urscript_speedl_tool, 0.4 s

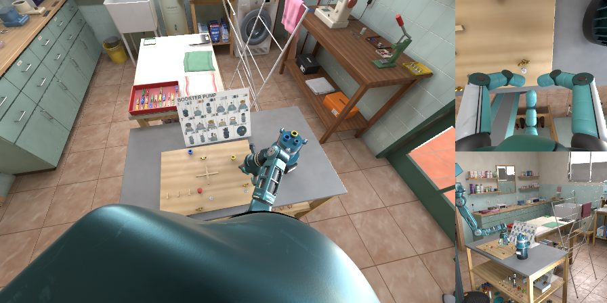R 118 773 358, 0 100 -1, 91 0 -42, 24, tips 0 -20 137, 18 10 136, -18 10 136. Base. Head 34 57. Camera 900, 0 84 54, 100 0 0

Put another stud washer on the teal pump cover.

speedl(in_tool([-0.086, -0.007, 0.168, 0.01, 0.01, -0.16]), a=5)
rq_move(214)
set_thumb([0.000, 0.000, 0.000])
set_index([-0.001, 0.000, 0.003])
set_middle([0.000, 0.000, 0.000])
set_base([0.000, 0.000, 0.000])
set_head([0.00, 0.00])
